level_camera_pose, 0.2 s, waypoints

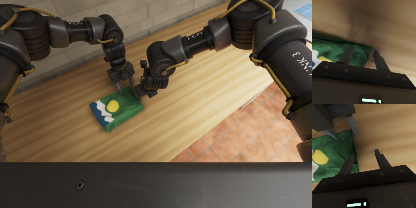R -57 569 392, -26 89 36, 82 1 58, 62. L -150 597 437, 8 98 -18, 82 4 57, 60. Base. Head 0 60. Camera 620, 0 87 50, 100 0 0
R486642348474589536582501558062 L463649359508598482582504557060 B500500500 E500500

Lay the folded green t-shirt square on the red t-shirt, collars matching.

R485641344477592531582501558063 E499500
